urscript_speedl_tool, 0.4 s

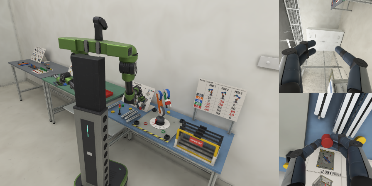R 76 983 1748, -1 100 -1, -97 -1 25, 19, tips 0 -16 144, 12 20 146, -12 20 147. L -862 666 1682, -84 7 54, 6 100 -4, 49, tips 0 34 146, 12 -33 146, -12 -32 146. Base. Camera 1842, 3 41 91, 100 -6 0

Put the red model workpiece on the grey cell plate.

speedl(in_tool([0.194, -0.124, 0.012, -0.05, 0.04, 0.34]), a=5) # right
rq_move(246) # right
set_thumb([0.000, 0.000, 0.000]) # right
set_index([0.000, 0.000, 0.000]) # right
set_middle([0.000, 0.000, 0.000]) # right
speedl(in_tool([0.000, -0.001, -0.001, 0.00, 0.00, 0.00]), a=5) # left
rq_move(155) # left
set_thumb([0.000, 0.000, 0.000]) # left
set_index([0.000, 0.000, 0.000]) # left
set_middle([0.000, 0.000, 0.000]) # left
set_base([0.000, 0.000, 0.000])
